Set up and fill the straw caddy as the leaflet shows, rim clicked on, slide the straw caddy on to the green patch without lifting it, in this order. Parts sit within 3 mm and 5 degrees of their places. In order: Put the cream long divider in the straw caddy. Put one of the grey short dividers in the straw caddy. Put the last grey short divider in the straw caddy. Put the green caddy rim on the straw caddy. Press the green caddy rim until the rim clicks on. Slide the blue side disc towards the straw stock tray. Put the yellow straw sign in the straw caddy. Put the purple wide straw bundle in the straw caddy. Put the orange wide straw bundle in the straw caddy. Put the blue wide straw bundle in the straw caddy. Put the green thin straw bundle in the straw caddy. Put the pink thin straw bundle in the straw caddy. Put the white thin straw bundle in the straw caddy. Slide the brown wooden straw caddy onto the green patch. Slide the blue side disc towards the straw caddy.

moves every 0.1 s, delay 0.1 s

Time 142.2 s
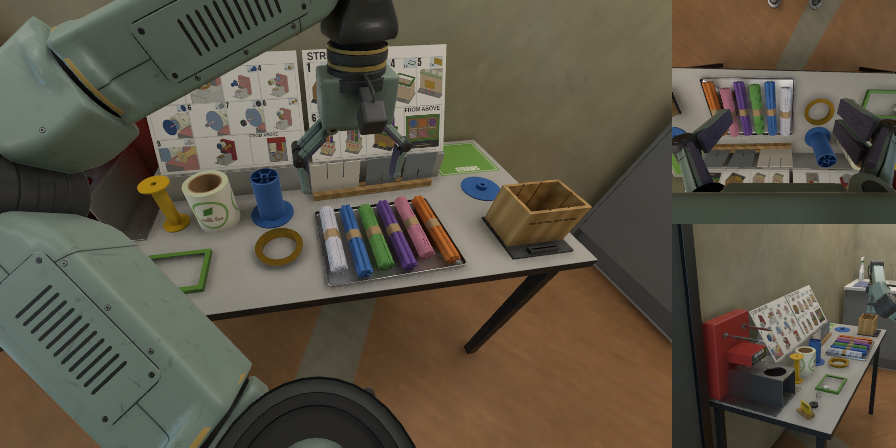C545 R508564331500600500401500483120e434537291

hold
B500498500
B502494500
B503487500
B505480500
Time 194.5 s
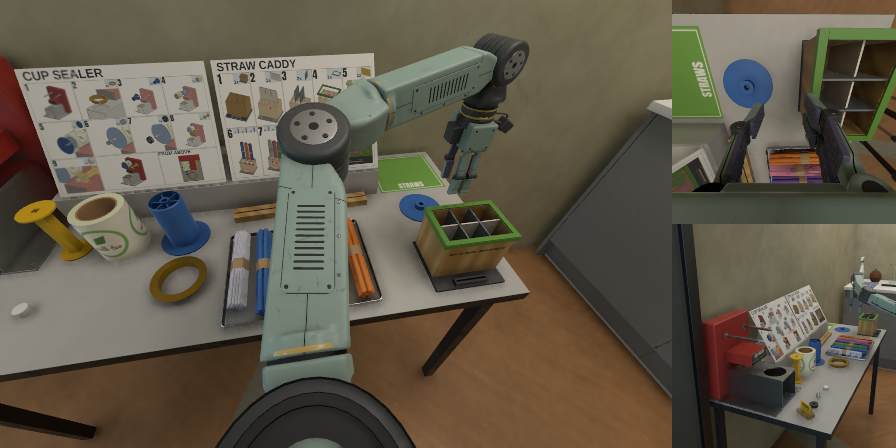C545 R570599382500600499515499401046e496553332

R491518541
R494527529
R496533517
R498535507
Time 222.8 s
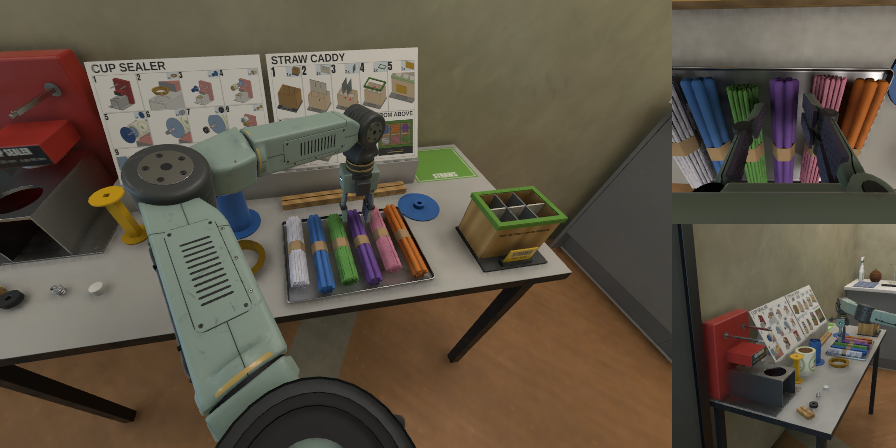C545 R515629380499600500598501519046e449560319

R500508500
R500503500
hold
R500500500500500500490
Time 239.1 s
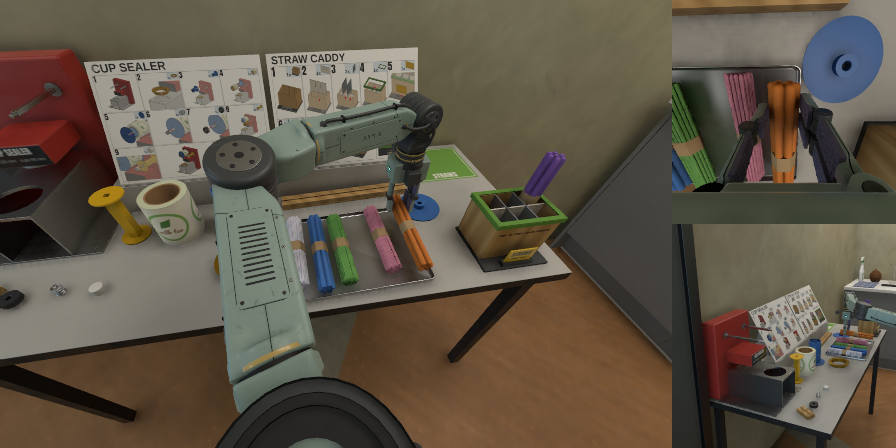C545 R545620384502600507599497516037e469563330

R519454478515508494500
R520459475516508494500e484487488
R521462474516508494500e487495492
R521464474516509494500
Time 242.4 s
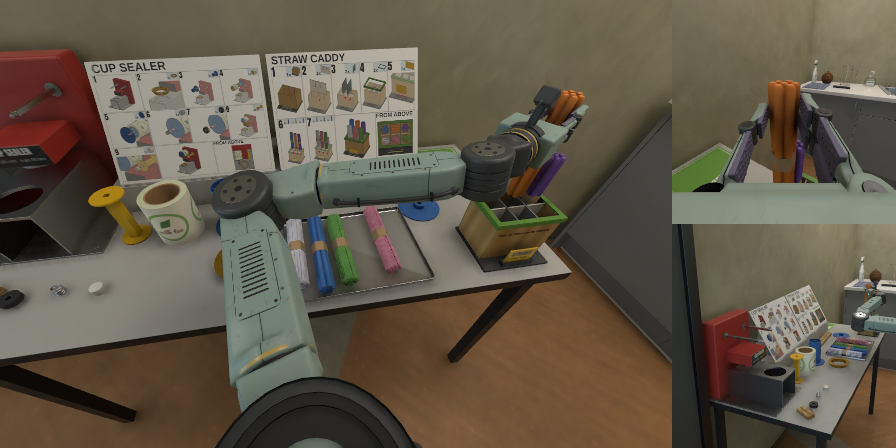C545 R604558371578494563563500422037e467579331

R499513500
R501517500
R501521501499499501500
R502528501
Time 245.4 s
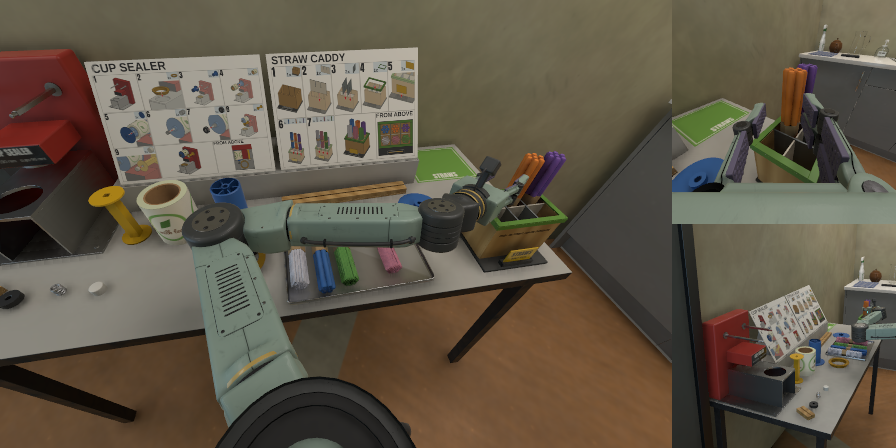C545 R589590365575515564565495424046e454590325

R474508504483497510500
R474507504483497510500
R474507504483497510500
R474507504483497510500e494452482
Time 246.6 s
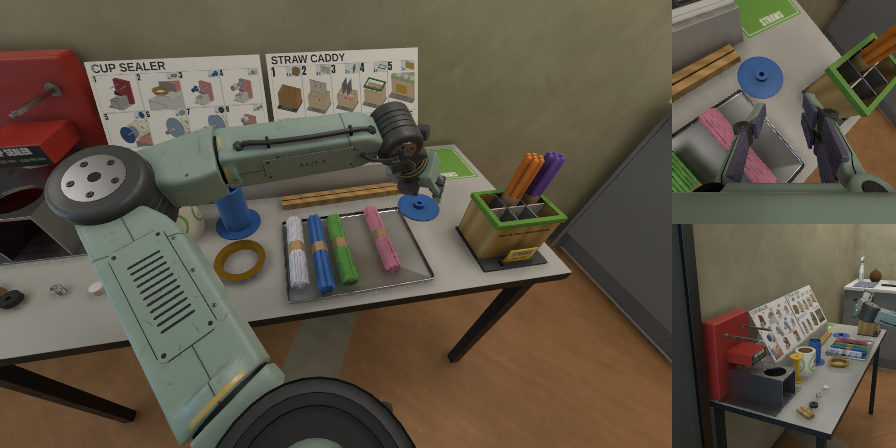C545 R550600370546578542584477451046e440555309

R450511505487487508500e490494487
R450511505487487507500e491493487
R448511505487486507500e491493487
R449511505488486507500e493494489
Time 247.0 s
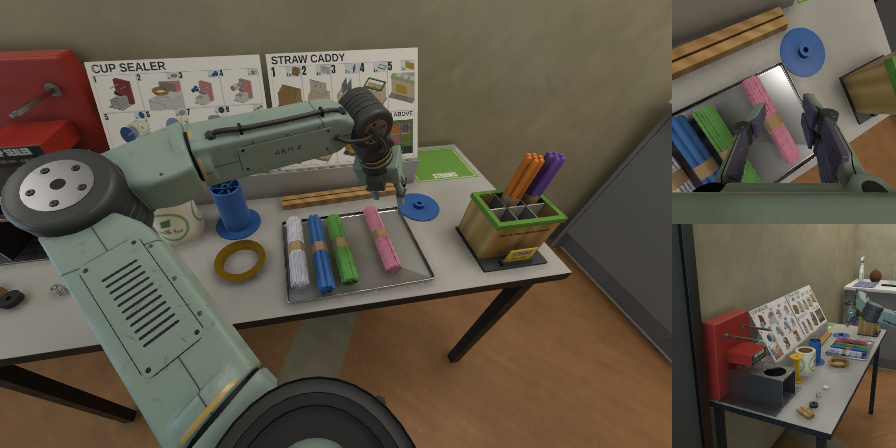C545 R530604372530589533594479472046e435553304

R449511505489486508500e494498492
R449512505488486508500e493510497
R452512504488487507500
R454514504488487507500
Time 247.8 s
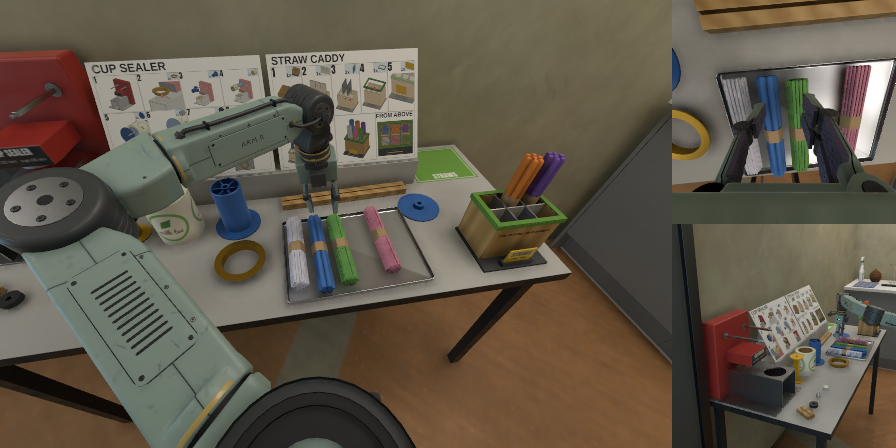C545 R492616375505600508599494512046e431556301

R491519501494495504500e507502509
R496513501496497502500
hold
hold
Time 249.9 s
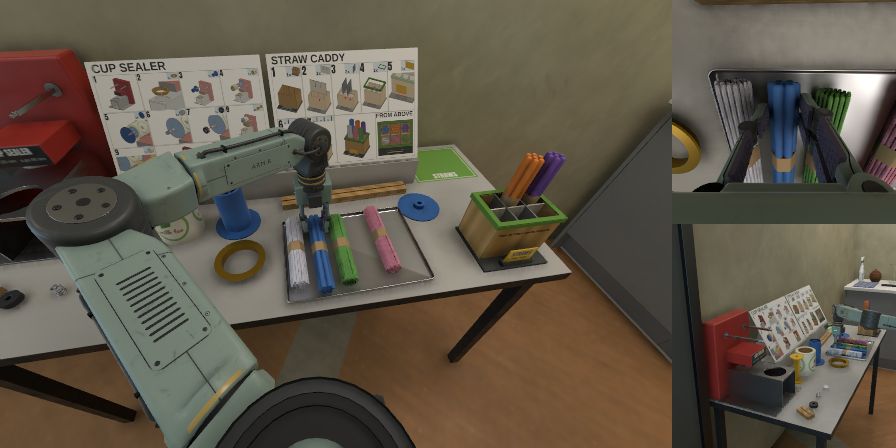C545 R488633375500600500598500519037e432562305

hold
R503487500502501500500
R507472500504502499500
R515458497506503498500e499481491
R522454494508505496500e499479489
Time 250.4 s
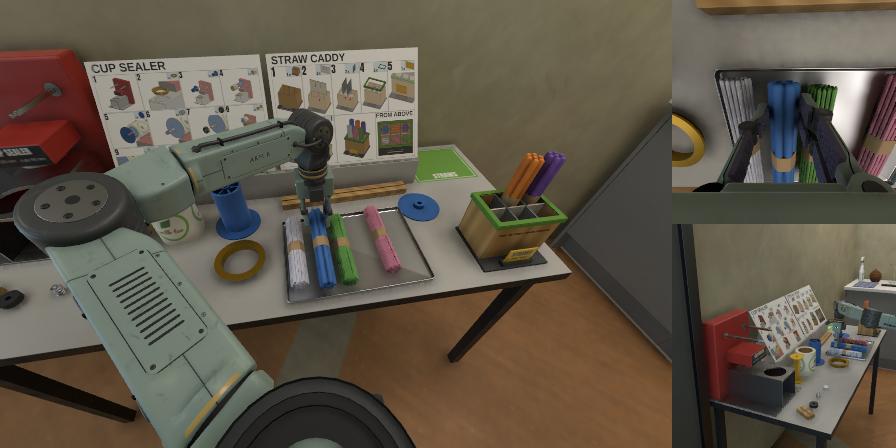C545 R490625375501600504599499517037e432560304

R530454491511506495500e498480487
R537457488514507495500e495493490
R541462486515508495500e494504495
R543463486516509494500e495502495
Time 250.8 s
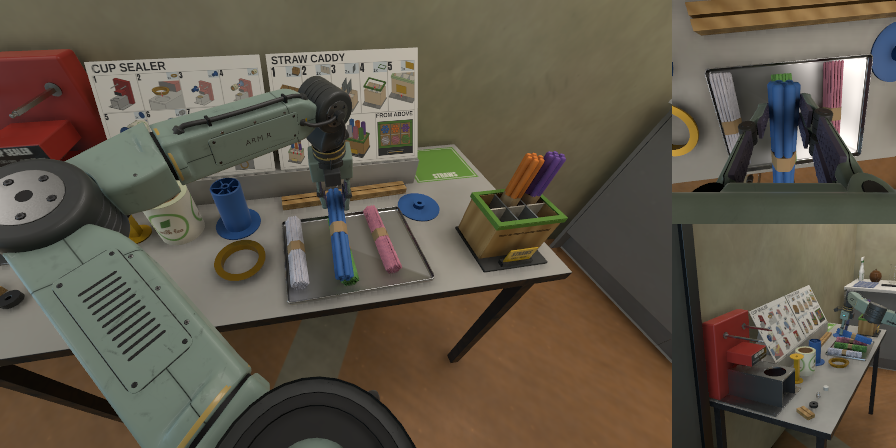C545 R503607371508597521599491507037e431553299

R544463485517509493500e498496495
R543465484516509494500e501491496
R544465484516509494500e503491499
R544465484516509494500e505491501
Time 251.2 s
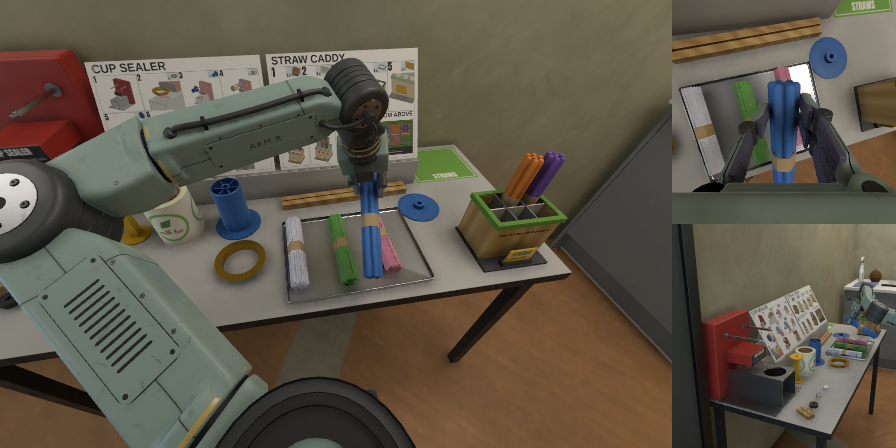C545 R522592364520589542598483491037e430551297

R544465484516509493500e506494504
R545464483516509493500e508506514
R544464484516509493500e511507518
R544465485517509494500e514498515
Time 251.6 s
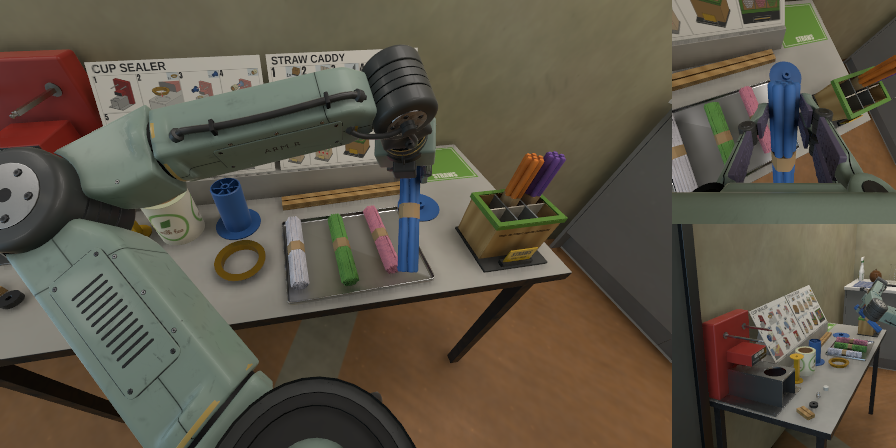C545 R540576357533575558594478474037e433549299

R544465486517509494500e515489511
R543467487517509493500e518499518
R543470490517510493500e520509525
R540475495517510493500e519510522
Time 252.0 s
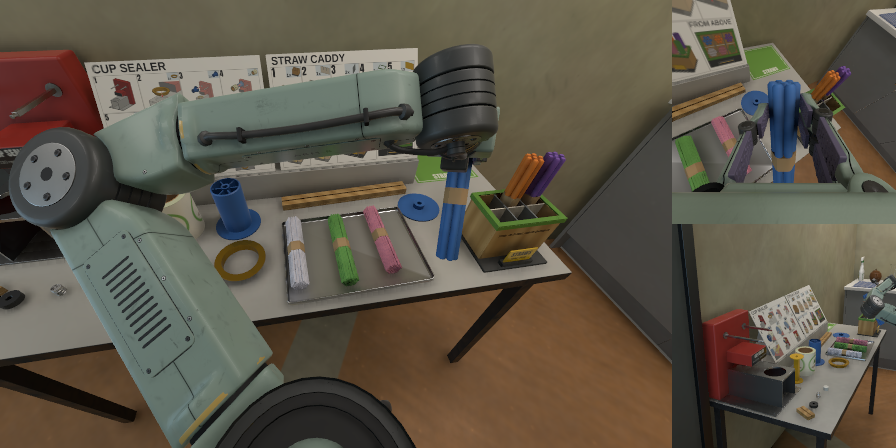C545 R558562352547556568588478457037e440548306

R536481503517509494500e515508517
R532488509517509494500
R530494516517509493500
R528499521517509493500
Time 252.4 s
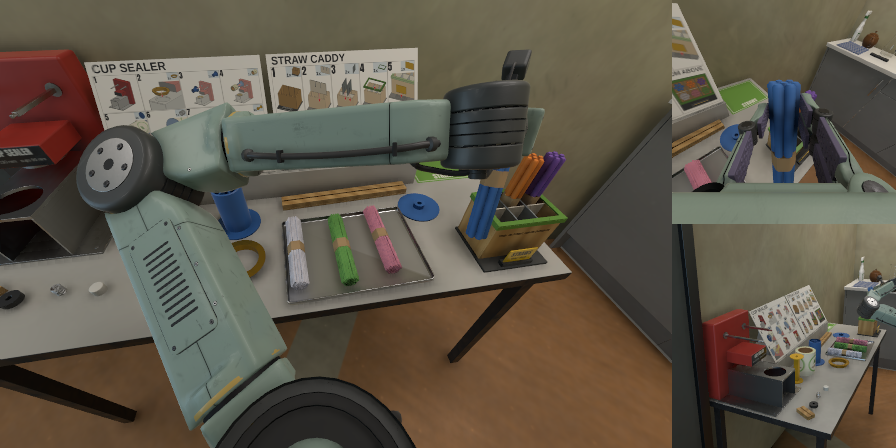C545 R573555353560534572579483441037e447551314

R527500523517509493500
R526501522518509494500
R526501522518509494500
R525503521516509494500
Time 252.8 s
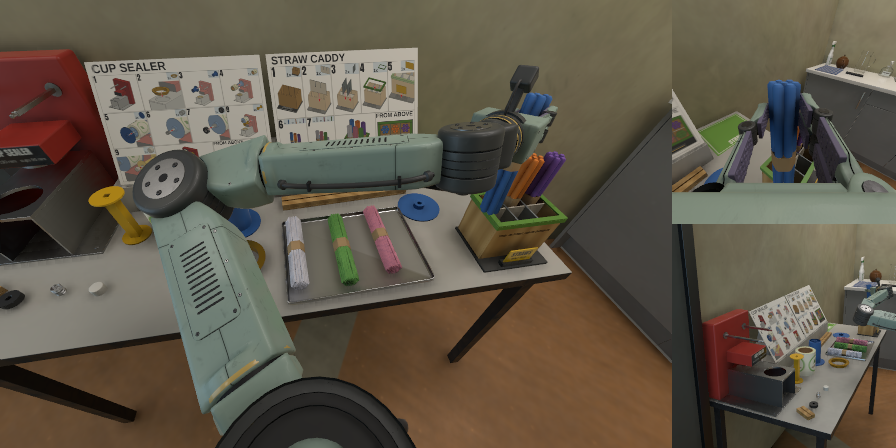C545 R585555362572510569570493429037e451563321

R519508517513507495500
R512512511508504497500
R505509506504502498500
hold
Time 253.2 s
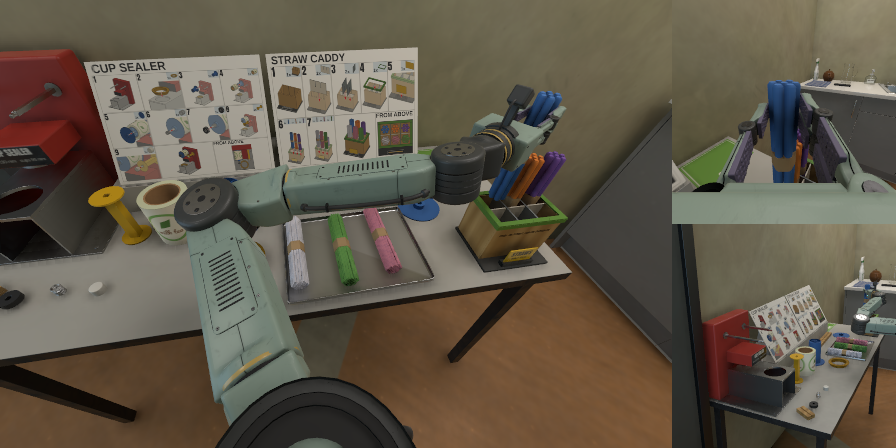C545 R592557368577496563563500422037e456578326

hold
hold
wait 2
Re498485498
Re496468495
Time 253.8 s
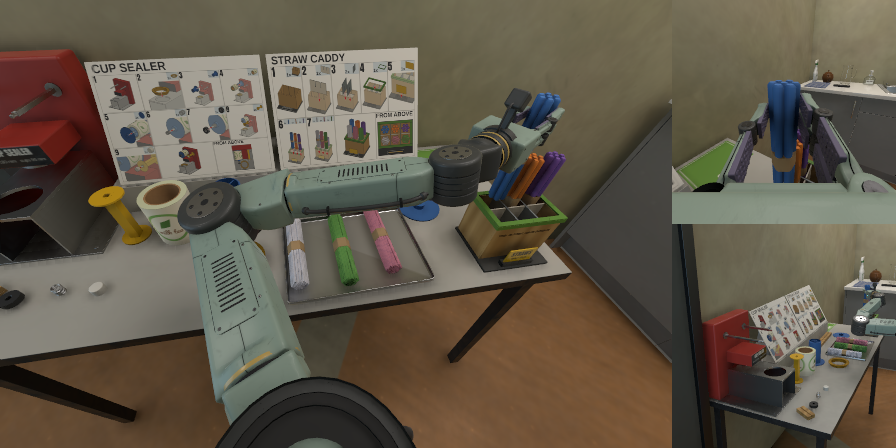C545 R592558368578495563563500422037e456580326

Re495458492
R500501500e497458491
Re499458490
Re501460489
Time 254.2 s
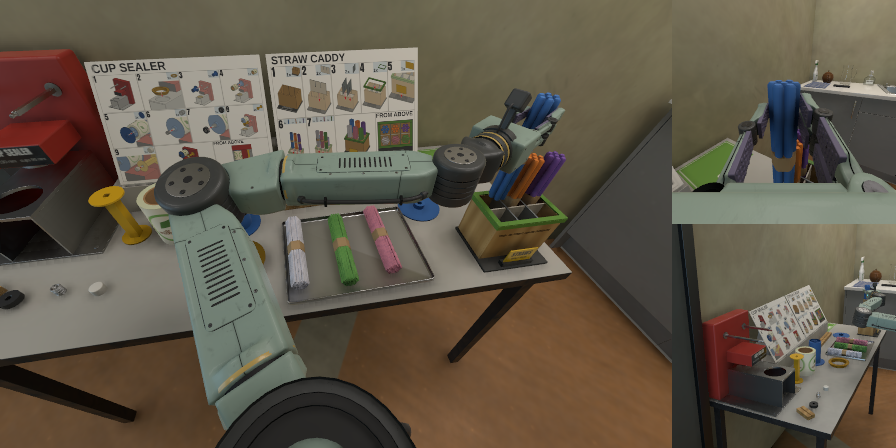C545 R592558368578495563563500422037e454566324

Re503460488
Re505461487
Re506463487
hold
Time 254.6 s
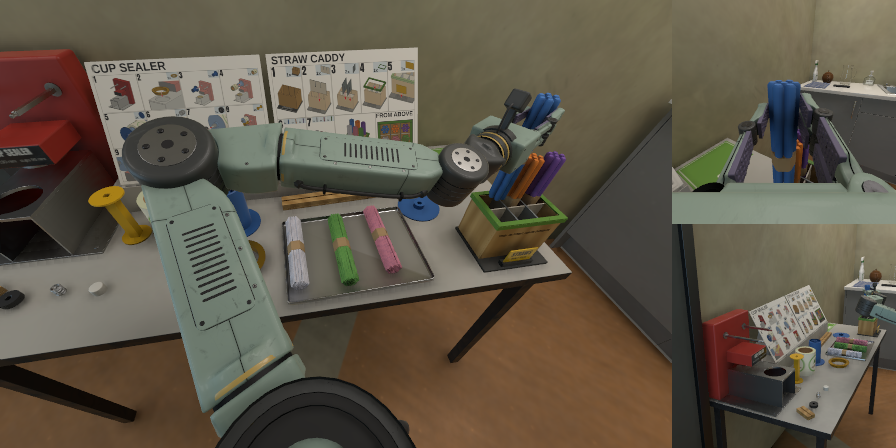C545 R592558368578494563563500422037e455550319

hold
hold
R499504501
R498509501e497511504
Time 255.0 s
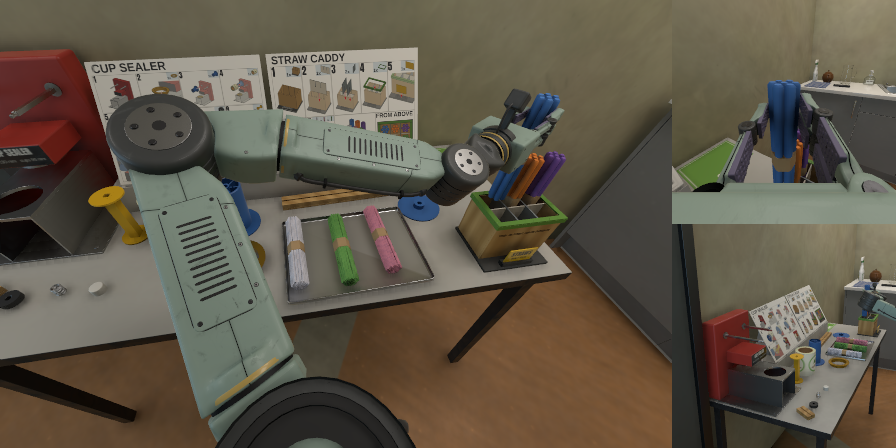C545 R592558368578495563563500422037e456545317

R498513501e497518507
R499514501e497521508
R500517501e500521508
R500521501e500519507
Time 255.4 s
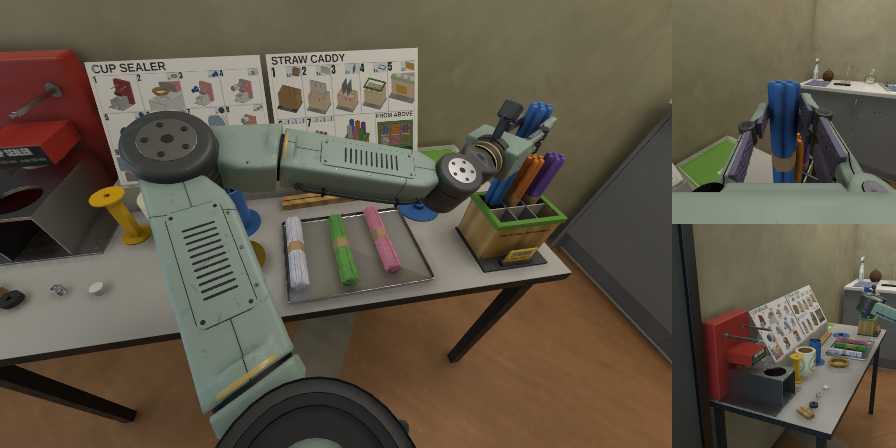C545 R591563368578495563563500422037e455551319

R501528501e500521508
R501532501499499501500e502524509
R503534502499500502500e503523509
R503533502498500502500e504518507
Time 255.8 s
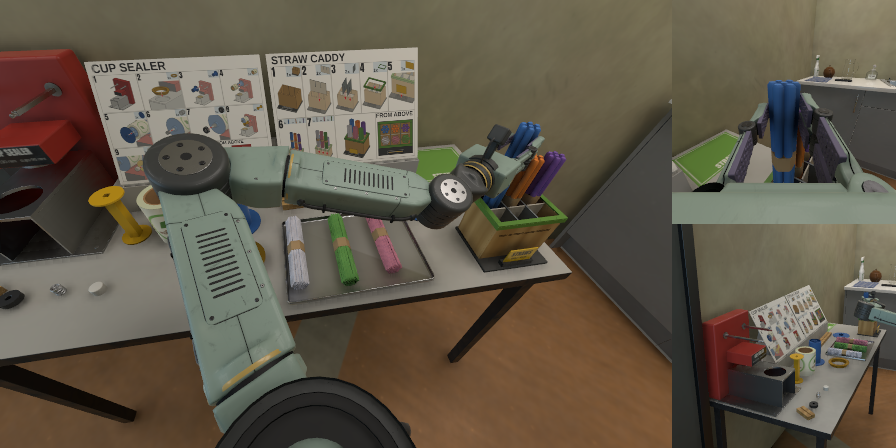C545 R591573369577495563563500423037e455560323

R503531503498500502500e503516506
R503528503498500502500e503515505
R502521502499500502500e503513504
R501515500e502511503
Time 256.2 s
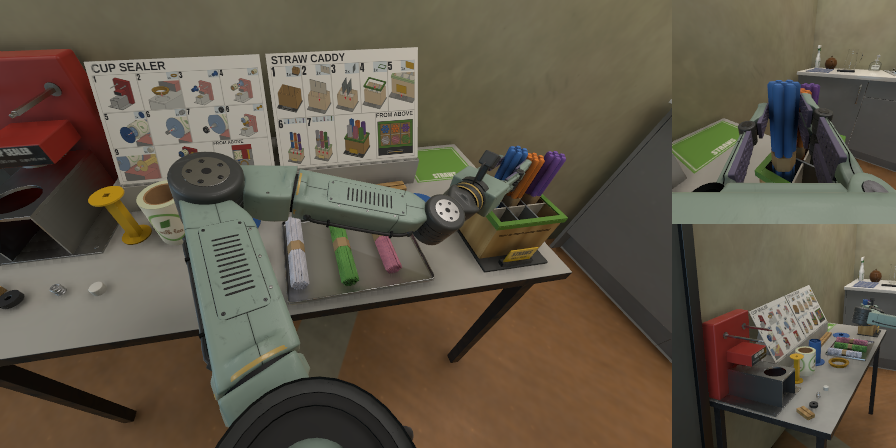C545 R593586370578499563563500422037e457567325

R500506500e500505501
Re500501500
R499501500
hold
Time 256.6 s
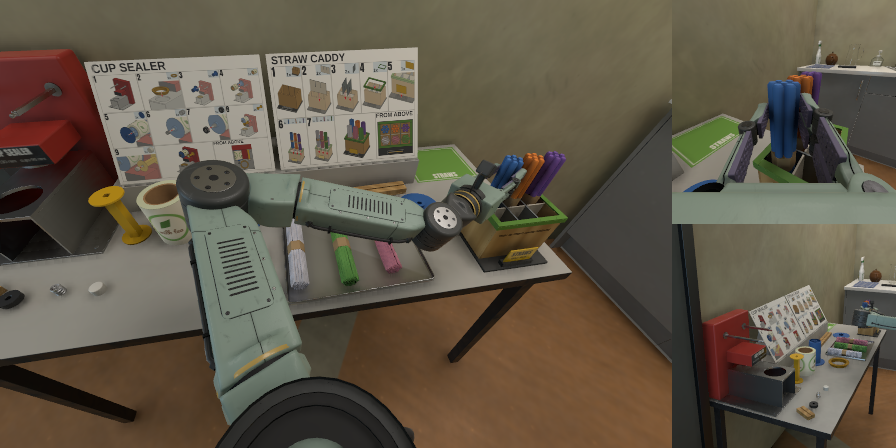C545 R593590370578500563563500422037e457570326

R500500500500500500508
hold
hold
hold
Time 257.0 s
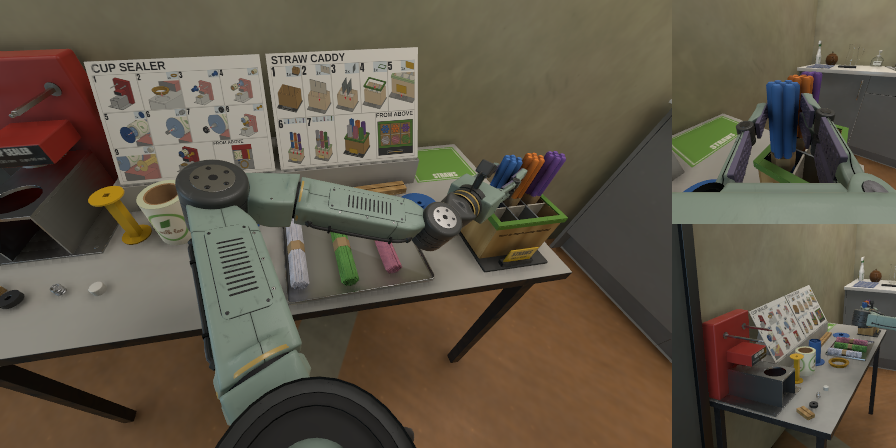C545 R593590370578500563563500422044e457570326

hold
hold
R490499492
R478498484499499500500
R464500484495497502500
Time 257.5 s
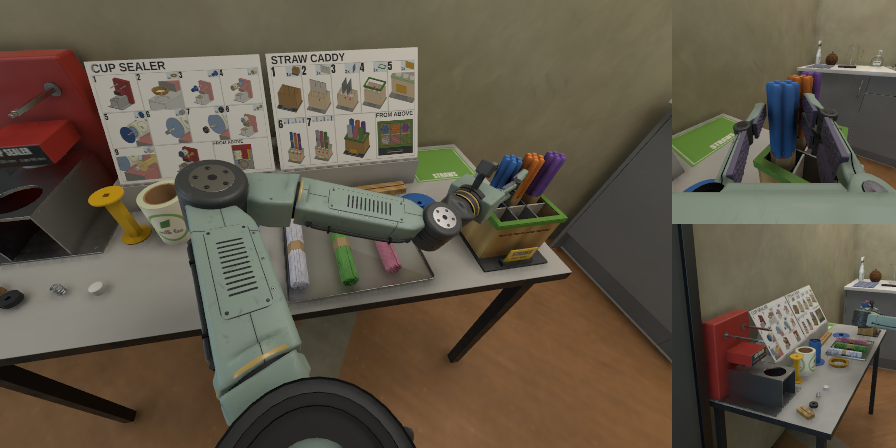C545 R592590369578500563563500422045e456570325

R458505491491495503500
R457510501487493505500
R462513509484492506503
R465514512483491506500e488467477
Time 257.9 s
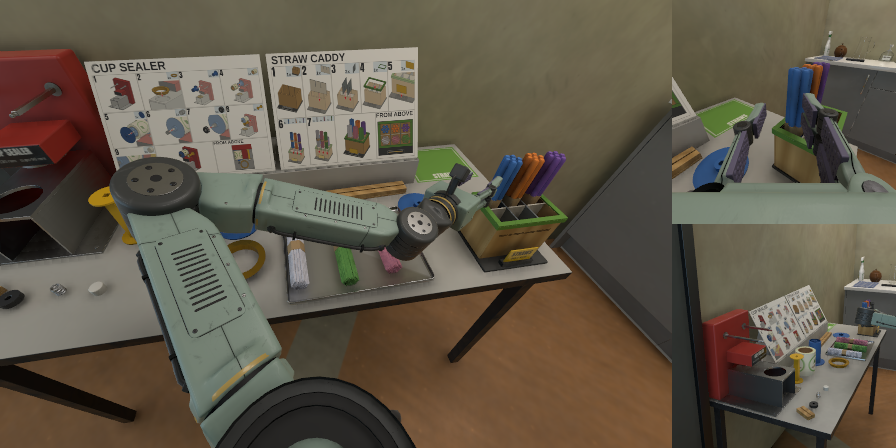C545 R576592365573511567568495427045e444561316

R466513511483490506500e489477480
R466512509483490506500e489480480
R467511508483491506500e492479480
R468510506484491506500e494478481
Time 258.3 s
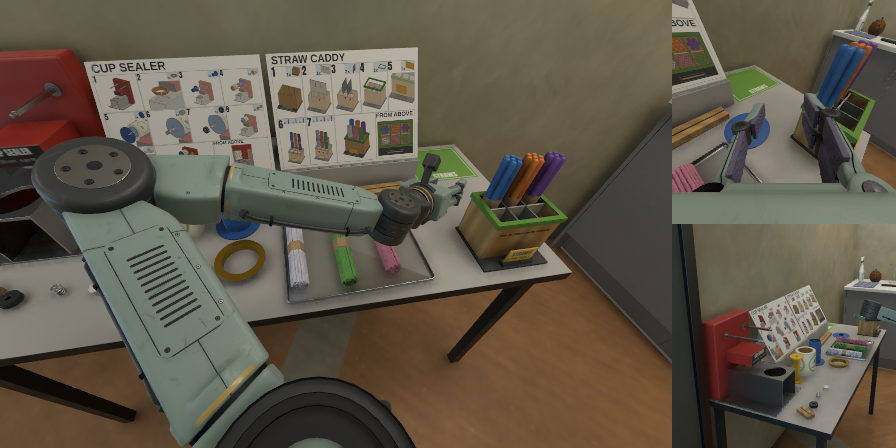C545 R561597369562533571578484440048e439551307

R469509505484491507500e497479483
R469509504483491507500e498481485
R469508504482491506500e498487487
R469508504483491506500e496496492
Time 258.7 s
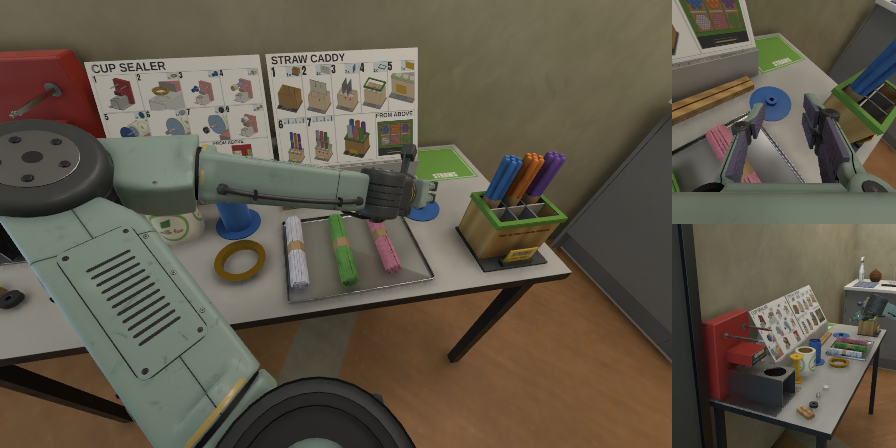C545 R548601372549555568586480454048e437543299

R470508503483491506500e494506497
R471509502483491506500e493515503
R470509502483490507500e493522507
R469509502483490507500e494526510
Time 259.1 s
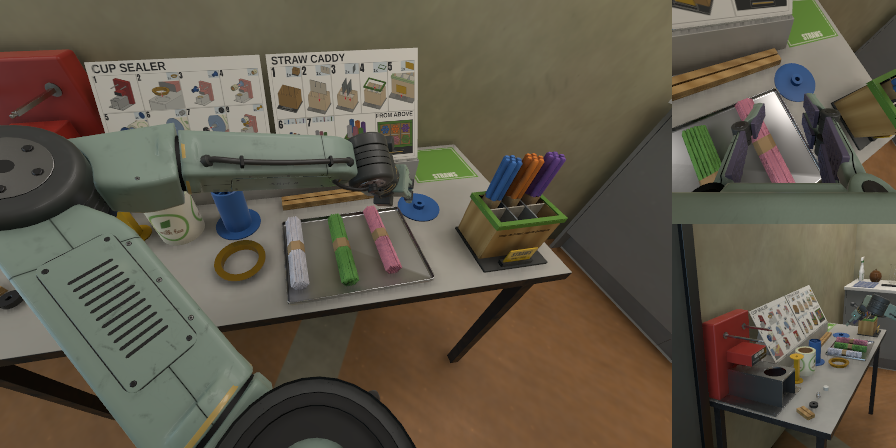C545 R535604373536573558593478471048e434545297

R469509502483491506500e498520509
R470508503483491506500e500519511
R469508503483490507500e503514511
R470509502483490507500e506505510
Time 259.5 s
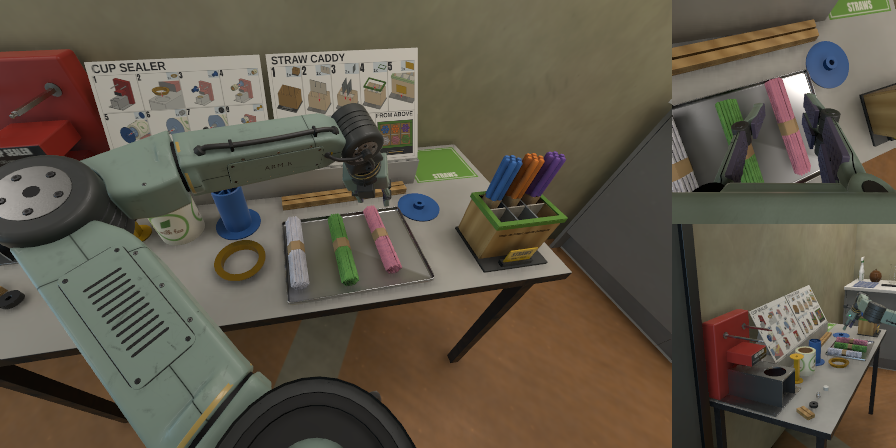C545 R522608374522588542598481488048e432554301

R471509502483491507500e508497508
R473510502484491506500e510496509
R475512502485491506500e509498509
R478514502486492506500e509501510
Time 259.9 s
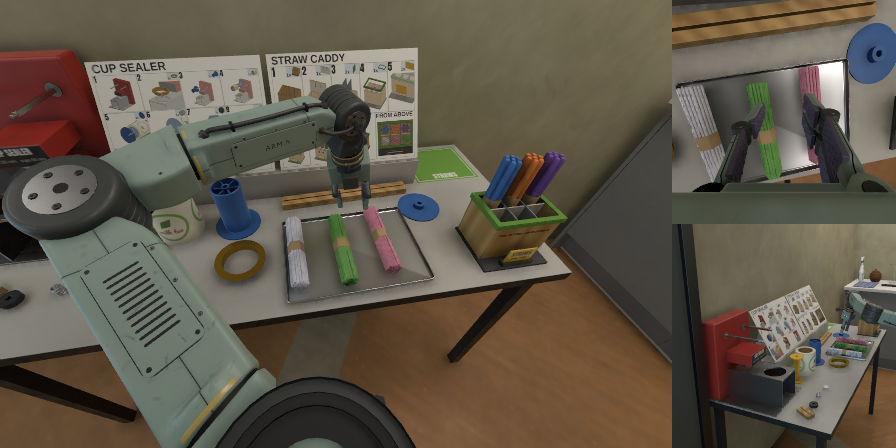C545 R510611375510597521599489505048e435555304

R482516501487493505500e510503512
R488520501490494504500e509506512
R494520500493496504500e507507510
R498513499496498502500e505503506
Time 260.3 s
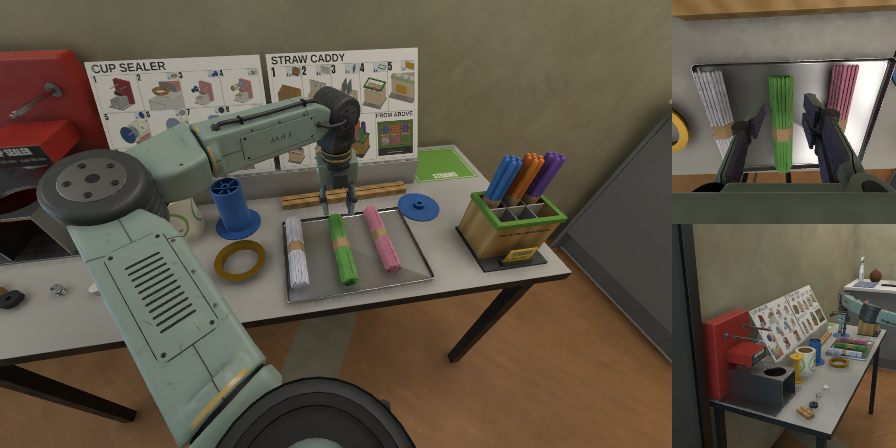C545 R503618375502600504599498516048e438556309

R499505500498499501500e502501502
hold
hold
R502509500
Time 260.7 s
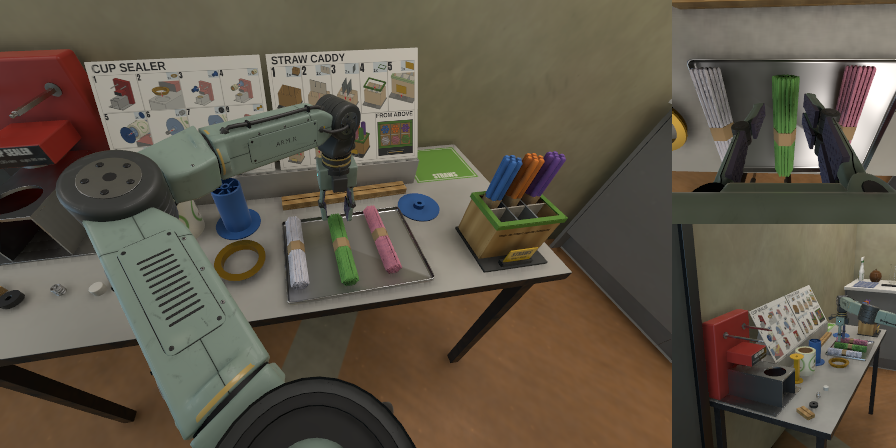C545 R502622375500600500598500518048e440557310

R502517500501501500500
R502521500
R500517500
R500516500e499506501
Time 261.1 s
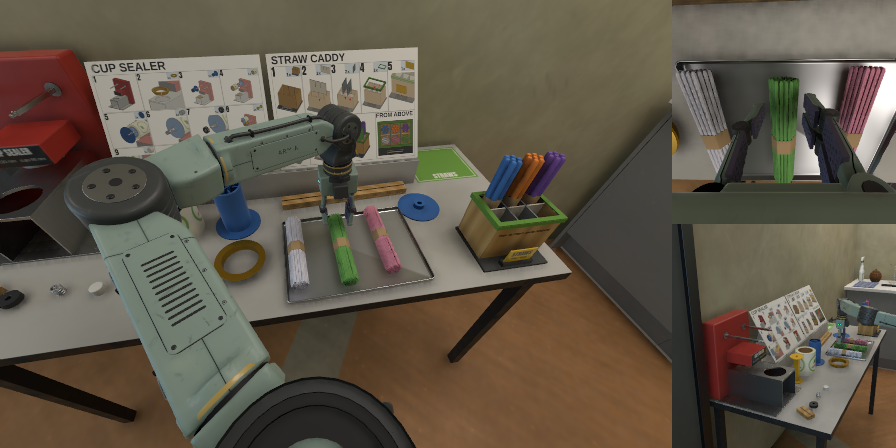C545 R503627375499600501598500517048e439560311

R500514500e500503501
R500508500
hold
R500500500
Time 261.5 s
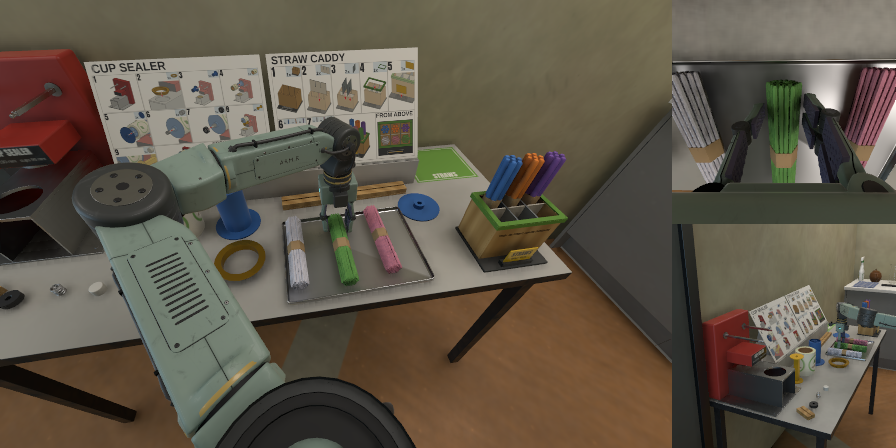C545 R503633375499600501598500517048e439562312

R500500500500500499490
hold
hold
hold
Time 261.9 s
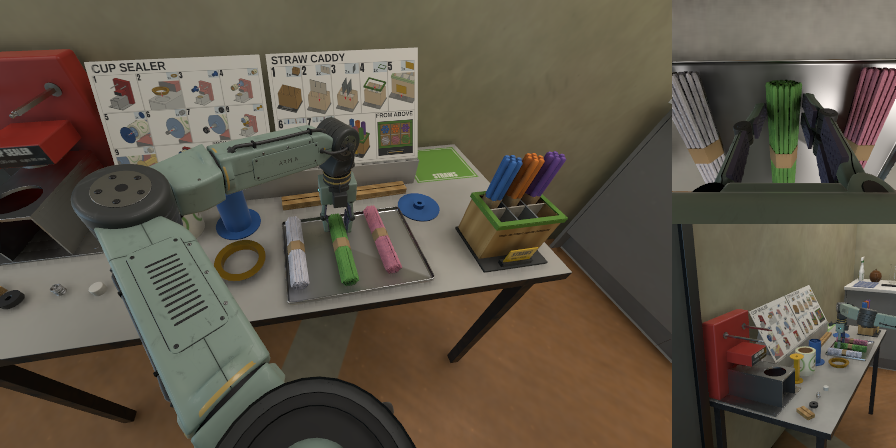C545 R503632375500600501598500517042e439562311

hold
hold
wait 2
R504488500501501500500
R508474499503502499500
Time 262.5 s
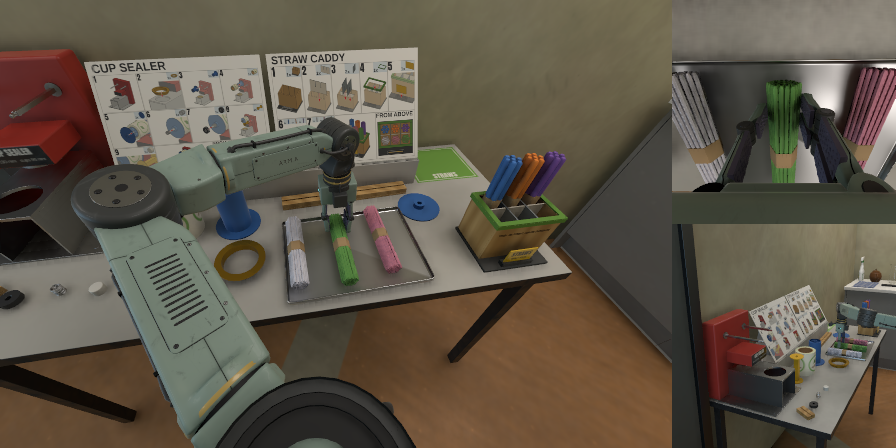C545 R503632375500600501598500517040e439562311

R516460497506503498500e501481494
R523455494509504497500e500477491
R533457492512506496500e500479491
R539463489515508494500e499487493
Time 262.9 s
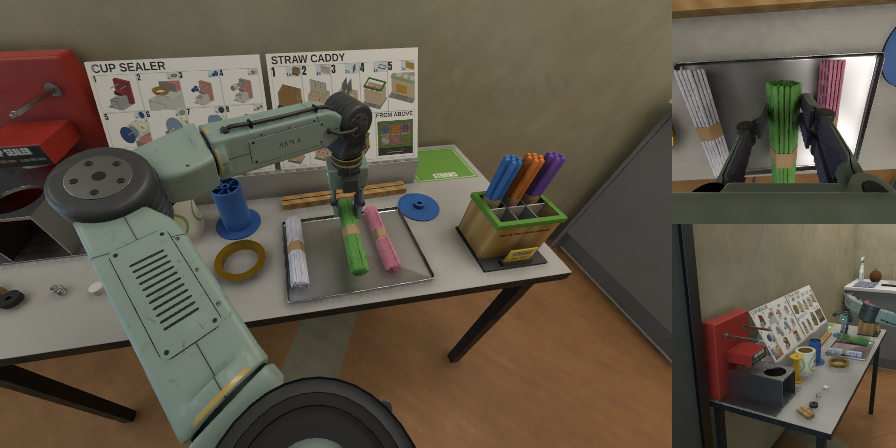C545 R510616374504599511599495512040e439556309

R543469487516509494500e497504499
R542473487516509494500
R544475487516509493500
R544475487517509493500
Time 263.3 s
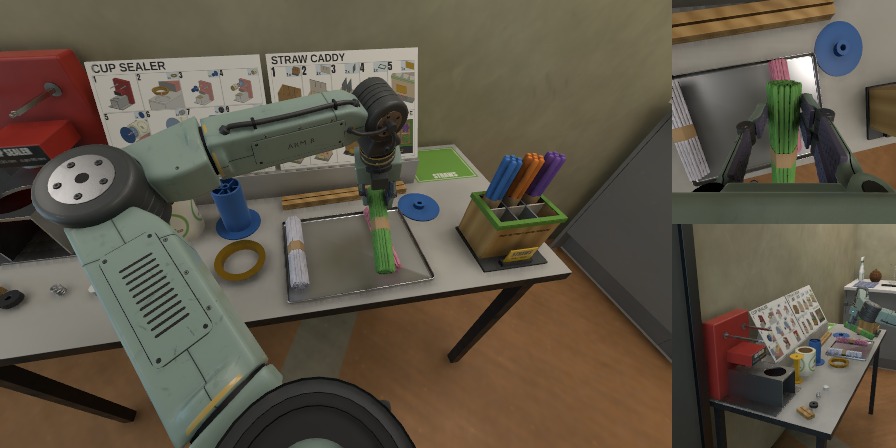C545 R528603368515593532599485497040e439554308

R543475487517508493500
R543475487516509493500e508491503
R543475487516509494500e510493506
R543475486517509494500e513507515
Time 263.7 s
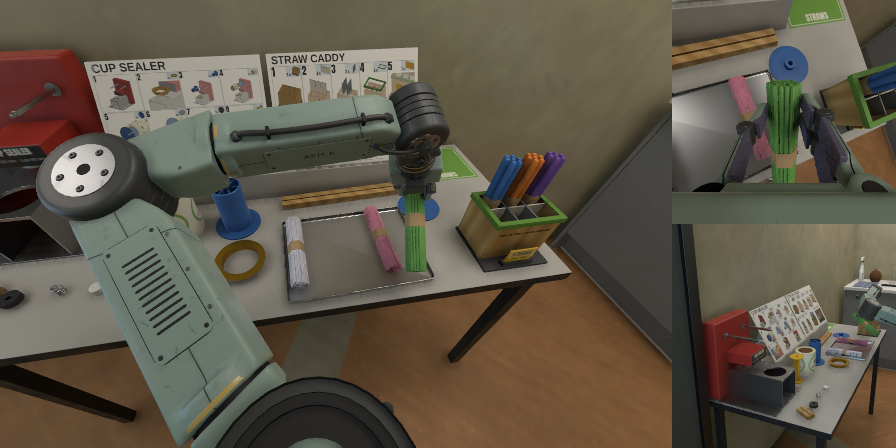C545 R546593363528581551596479481040e441551309

R543475486516509493500e515510517
R543475487516509493500e517503515
R544474486517509494500e520495513
R544474485517509494500e522492512
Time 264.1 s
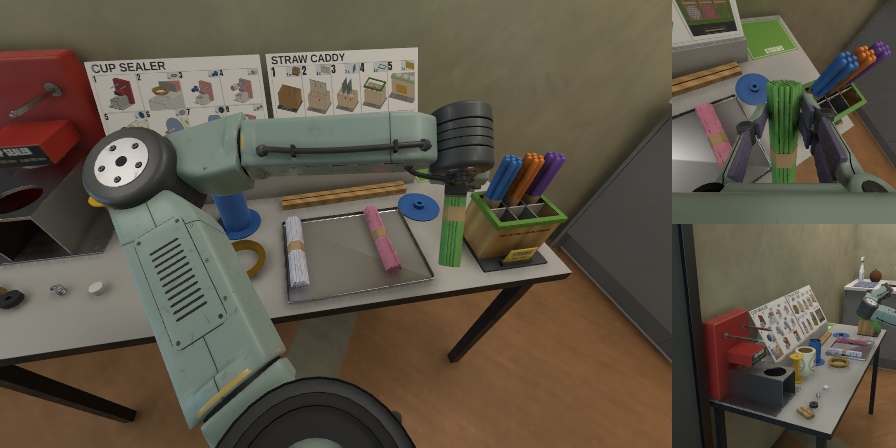C545 R564582357542565564590477464040e447553315

R543475486517509493500
R543475486517509493500e527505518
R544475486517509493500e530514522
R544475487517509493500e531512520
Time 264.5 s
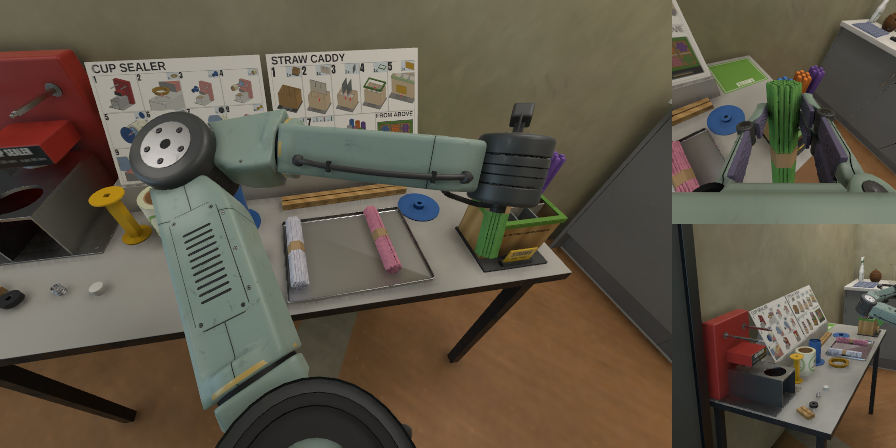C545 R582572351555544571583480448040e458551321

R543477492517509494500e529505515
R541479496517509494500e527504512
R540483503517508493500e526507511
R540487510517509493500e523516512
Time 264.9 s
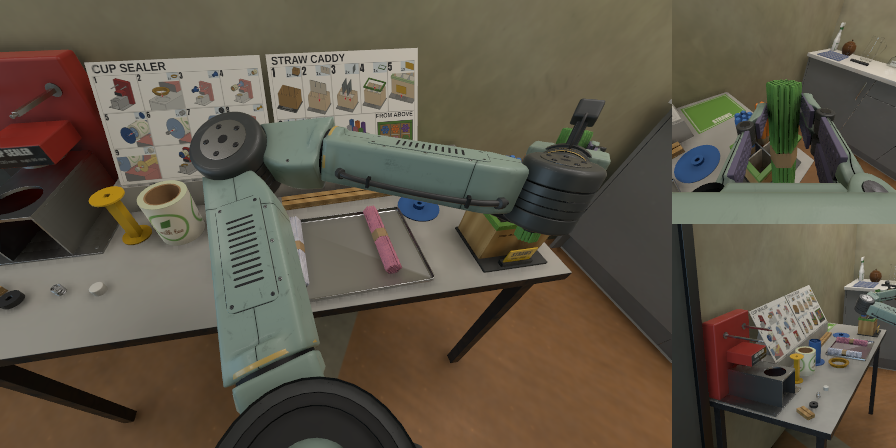C545 R600562348567521571574488434040e470554328

R538492521517509494500e519523512
R535499530516509494500
R525507527512506495500
R515512518508504497500
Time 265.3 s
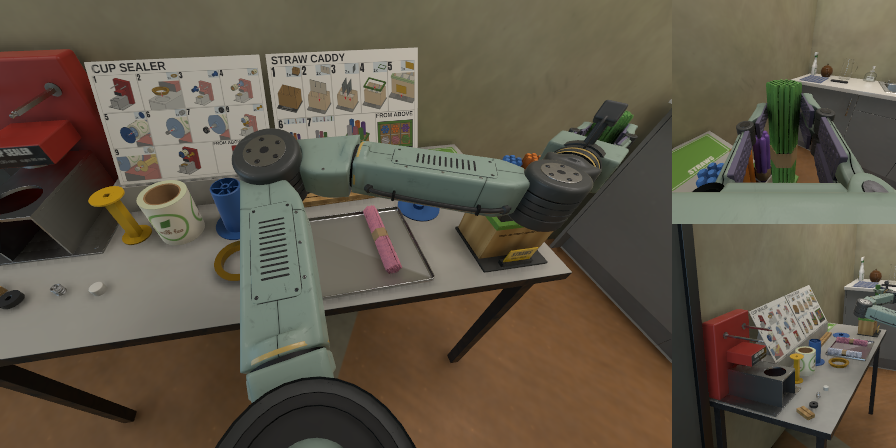C545 R615560357576499565565498424040e479562333

R507509509
hold
hold
hold
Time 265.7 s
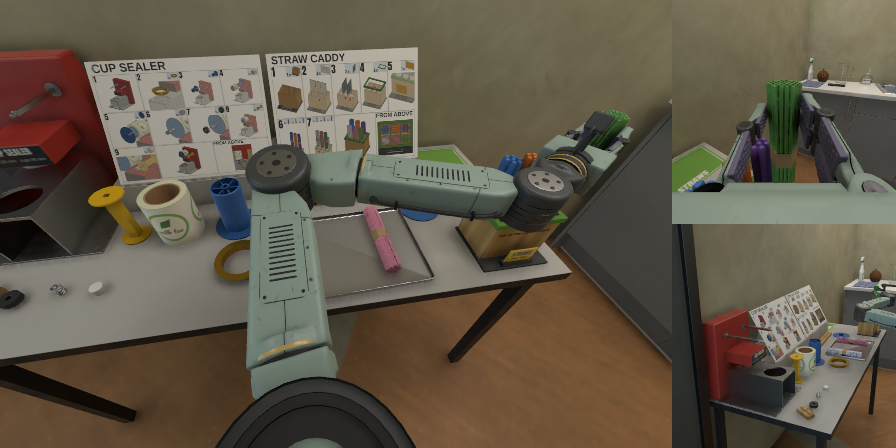C545 R618562360577495563563500423040e481569335

hold
hold
R499500501
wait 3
R499505499
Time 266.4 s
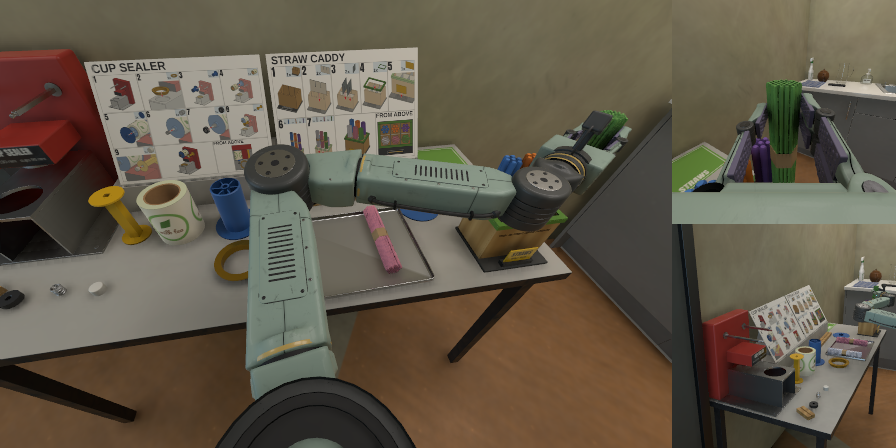C545 R618563361577495563563500423040e481569334

R499509498500500499500
R499513499
R500514500
R500518500
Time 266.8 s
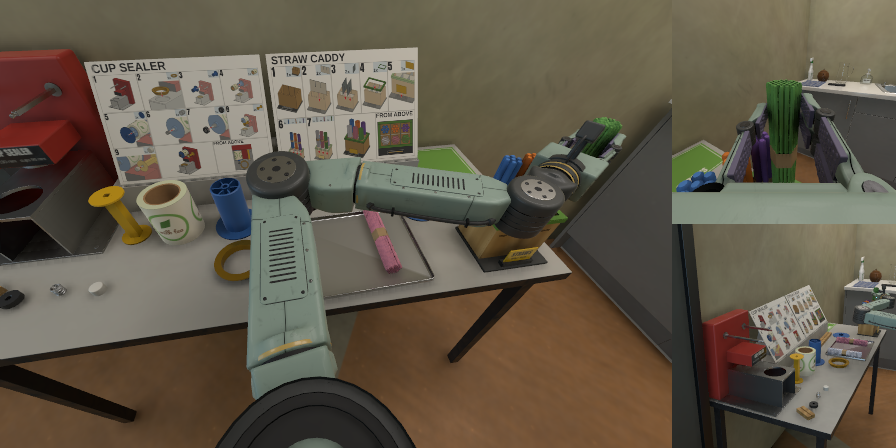C545 R618566360577494563563500423040e481572335

R501522500
R501527501500500501500
R502531502499500501500
R502533502499500502500
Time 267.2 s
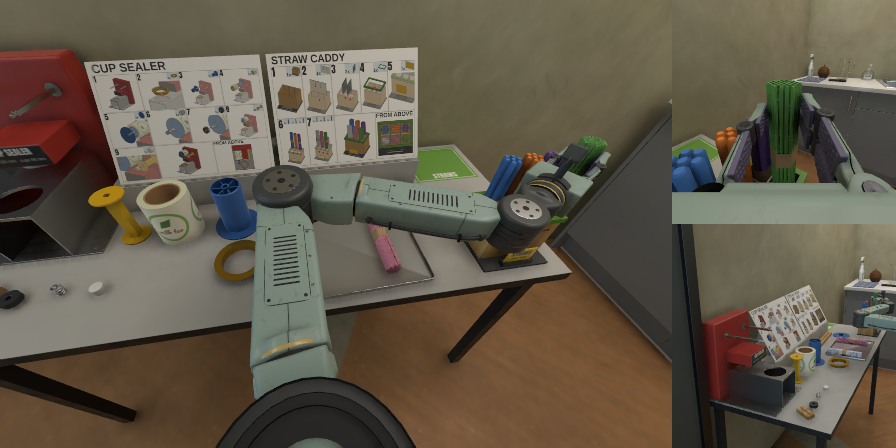C545 R618576360577495563563500423040e481578335

R503534503498500502500
R503531503498500502500
R503528502498500502500
R501521501
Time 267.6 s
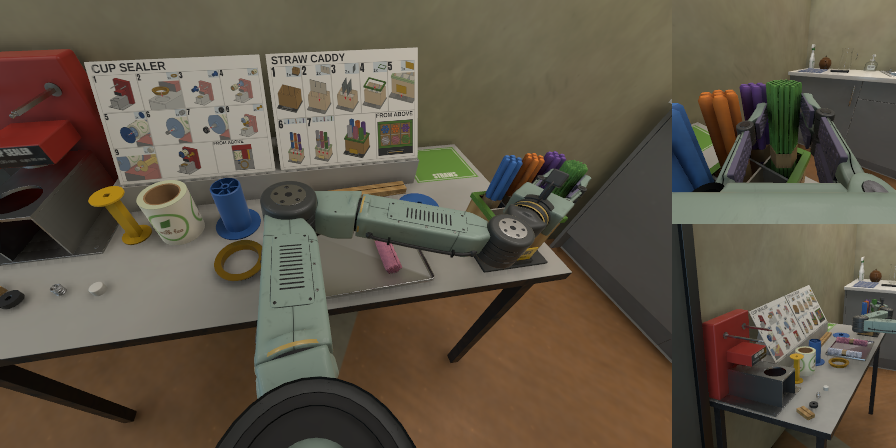C545 R619589361577498563563500423040e482586335

R500514500
R500507500
hold
hold
